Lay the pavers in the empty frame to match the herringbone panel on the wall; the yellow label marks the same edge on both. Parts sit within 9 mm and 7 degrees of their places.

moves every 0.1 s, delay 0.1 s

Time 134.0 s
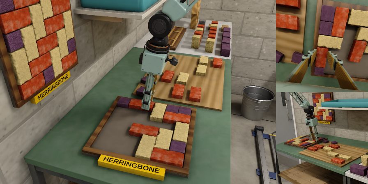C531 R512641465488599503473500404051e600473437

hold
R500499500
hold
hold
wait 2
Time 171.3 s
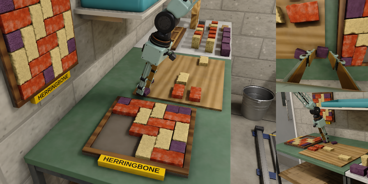C531 R509641496476596513452500412056e603475450

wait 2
R500499500
R500497500
R500489500
R500480498
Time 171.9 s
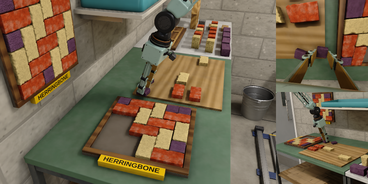C531 R509641496476596513452500412051e604475450

R499471490
R497468478500499500500
R494473462500497500500
R492483451500496499500
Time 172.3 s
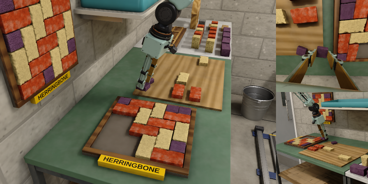C531 R508631492475596513453500412051e608469446

R491493444500496499500
R492497442499497500500
R492499442499496500500
R492500443498496500500
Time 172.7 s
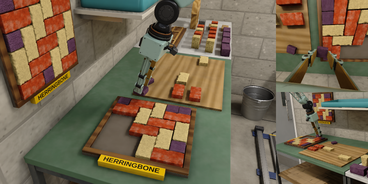C531 R505626471475596513457501410051e609465433

R491501443498496500500
R491500443498496500500
R492500442499496500500
R492500443499496500500
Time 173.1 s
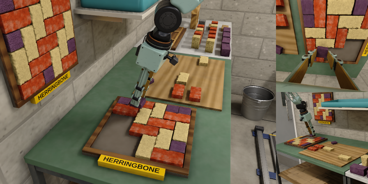C531 R501626447474596511462501407051e607464421

R492500443499496500500
R492500443498496500500
R491502443498496500500
R491505444498496500500
